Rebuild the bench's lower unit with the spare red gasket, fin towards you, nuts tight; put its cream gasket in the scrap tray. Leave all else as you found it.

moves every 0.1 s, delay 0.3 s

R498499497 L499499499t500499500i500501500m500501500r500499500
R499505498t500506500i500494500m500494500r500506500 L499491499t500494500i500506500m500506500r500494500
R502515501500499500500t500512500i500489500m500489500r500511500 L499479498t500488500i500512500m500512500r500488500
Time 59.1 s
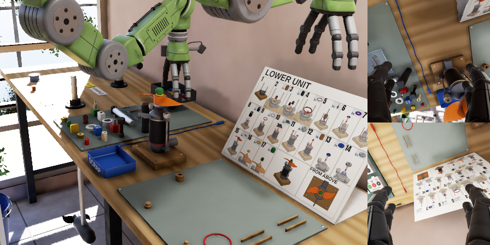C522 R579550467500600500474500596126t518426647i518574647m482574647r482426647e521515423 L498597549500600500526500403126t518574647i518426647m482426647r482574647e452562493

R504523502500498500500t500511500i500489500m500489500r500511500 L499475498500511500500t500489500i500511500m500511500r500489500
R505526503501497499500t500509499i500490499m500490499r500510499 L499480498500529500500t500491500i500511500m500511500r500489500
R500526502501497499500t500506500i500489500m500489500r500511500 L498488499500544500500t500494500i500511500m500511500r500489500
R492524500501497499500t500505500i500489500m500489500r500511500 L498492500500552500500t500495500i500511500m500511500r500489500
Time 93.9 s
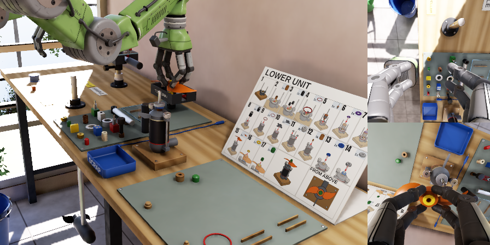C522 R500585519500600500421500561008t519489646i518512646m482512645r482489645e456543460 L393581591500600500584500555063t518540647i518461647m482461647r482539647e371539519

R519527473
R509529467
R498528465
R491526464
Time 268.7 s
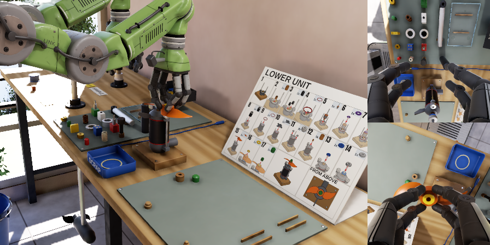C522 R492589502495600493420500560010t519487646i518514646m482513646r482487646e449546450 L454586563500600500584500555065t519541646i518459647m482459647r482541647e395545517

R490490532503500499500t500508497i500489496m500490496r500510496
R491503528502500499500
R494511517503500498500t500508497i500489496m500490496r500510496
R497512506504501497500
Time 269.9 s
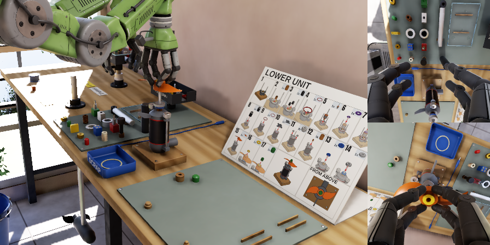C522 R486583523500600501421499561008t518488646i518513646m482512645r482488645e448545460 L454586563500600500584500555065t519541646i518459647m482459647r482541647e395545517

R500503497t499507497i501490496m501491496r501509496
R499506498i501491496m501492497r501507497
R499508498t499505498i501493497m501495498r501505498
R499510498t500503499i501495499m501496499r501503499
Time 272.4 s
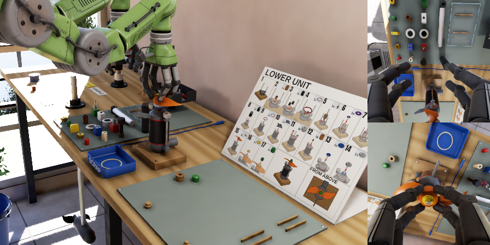C522 R486594523500600500421499561023t519481646i518519646m482519646r482481646e447550458 L454586563500600500584500555065t519541646i518459647m482459647r482541647e395545517

Rt500499500
Rm500501500
R501491496
R504477493500501500500
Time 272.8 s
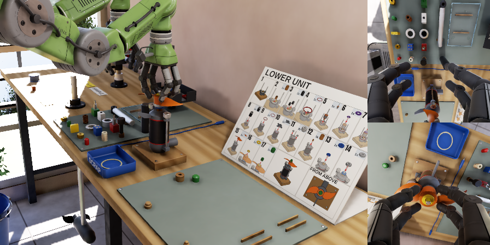C522 R486594523500600501421499561029t519477646i518523646m482522646r482477646e447550458 L454586563500600500584500555065t519541646i518459647m482459647r482541647e395545517

R514473482500504500500
R527481467500509500500
R536497456499513500500
R538511455499515500500
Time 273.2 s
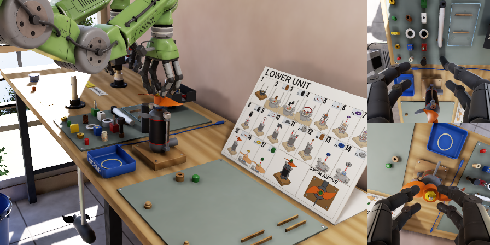C522 R489587520500600501422500563030t519477646i518523646m482523646r482477646e449548458 L454586563500600500584500555065t519541646i518459647m482459647r482541647e395545517

R534526460500517500500
R528540466500518500500
R523548472500518500500
R519552476500518499500
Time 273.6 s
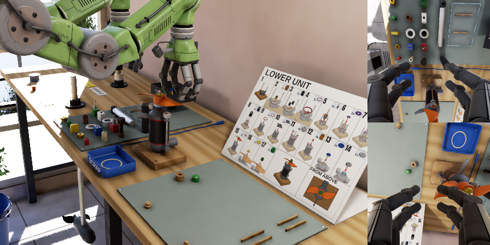C522 R504591503500600500437499578030t519477646i518523646m482523646r482477646e454551449 L454586563500600500584500555065t519541646i518459647m482459647r482541647e395545517

R517553478500516499500
R517554478500514499500
R514550483500511499500
R507543490501507499500
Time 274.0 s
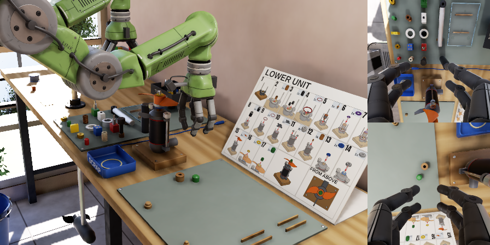C522 R514612493499600500458500591030t519477646i518523646m482523646r482477646e456558442 L454586563500600500584500555065t519541646i518459647m482459647r482541647e395545517

R502529496501503499500
R500513499
hold
hold
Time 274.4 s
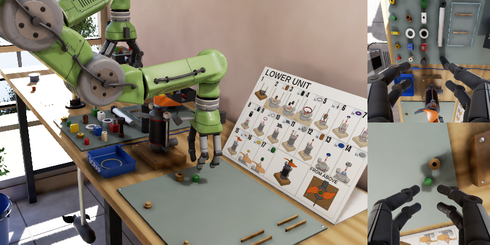C522 R518630488499600500469500595030t519477646i518523646m482523646r482477646e457559440 L454586563500600500584500555065t519541646i518459647m482459647r482541647e395545517

hold
R498508499
R498516499
R498517499
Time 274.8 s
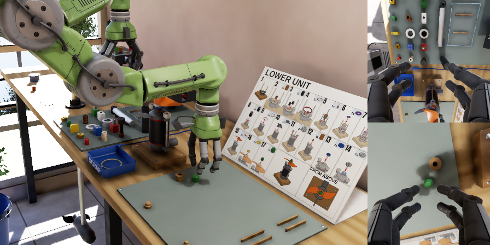C522 R518631488500600500469500595030t519477646i518523646m482523646r482477646e457559440 L454586563500600500584500555065t519541646i518459647m482459647r482541647e395545517

R499511499
R499506499
R499501499
hold
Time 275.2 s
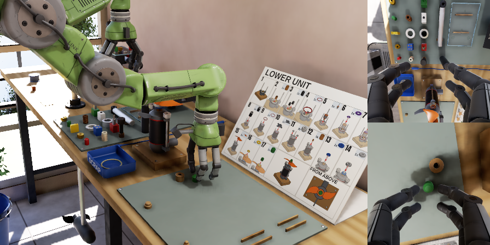C522 R518637488500600500468500595030t519477646i518523646m482523646r482477646e458559441 L454586563500600500584500555065t519541646i518459647m482459647r482541647e395545517

hold
R499500499t500502500i500498500m500498500r500502500
R500501499t500507500i500492500m500493500r500507500
Rt500511500i500488500m500489500r500511500
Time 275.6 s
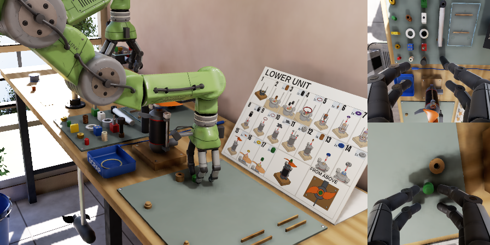C522 R518637488500600500468500595030t519477646i518523646m482523646r482477646e458559441 L454586563500600500584500555065t519541646i518459647m482459647r482541647e395545517

R499500499t500510500m500489500r500510500
Rt500508496i500487494m500487495r500513495
Rt500520489i500468482m500473484r500527484
Rt500531480i500455467m500463471r500537472
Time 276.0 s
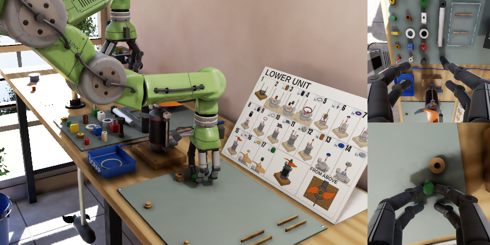C522 R518638488500600500468500595016t519485647i518516648m482514646r482486646e458558441 L454586563500600500584500555065t519541646i518459647m482459647r482541647e395545517

Rt500532480i500456468m500467475
Rt499533479i500455467m500466475r500534475
R499498499t499533480m500467476r500533476
R499494499i500454467
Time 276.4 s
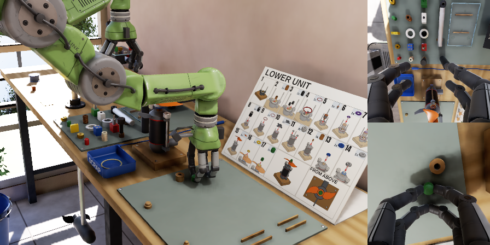C522 R518638488500600500468500595012t519486645i518514646m482505641r482495641e458559441 L454586563500600500584500555065t519541646i518459647m482459647r482541647e395545517

R499490499
R499487499
R499486499
R500489499
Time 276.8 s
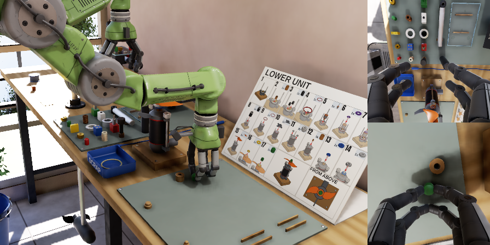C522 R518636488500600500468500595012t518486645i518515646m482505641r482495641e458559440 L454586563500600500584500555065t519541646i518459647m482459647r482541647e395545517

hold
hold
hold
R496486504
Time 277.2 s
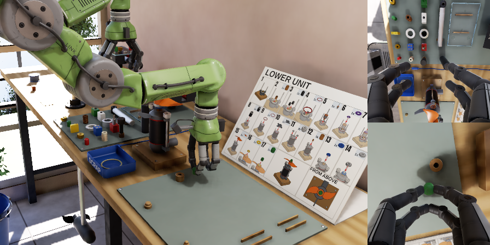C522 R518632488500600500468500595012t518486645i518515646m482505641r482495641e457559440 L454586563500600500584500555065t519541646i518459647m482459647r482541647e395545517

R493471508
R490458512
R488451514
R487446517
